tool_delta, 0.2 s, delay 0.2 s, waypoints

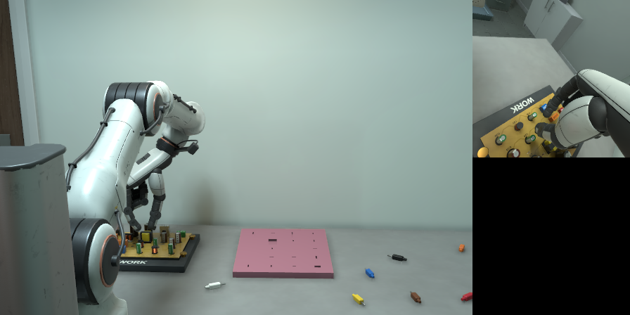R -255 492 1400, 0 100 0, -94 0 -35, 2, tips 32 47 177, 30 84 178, 8 57 91, -14 54 84, -30 54 77. Base. Camera 593, -1 23 97, 100 3 0

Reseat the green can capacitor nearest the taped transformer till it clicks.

R502504497500500500499t498501500i500500500m500500500r500501500l502500500 B500500500
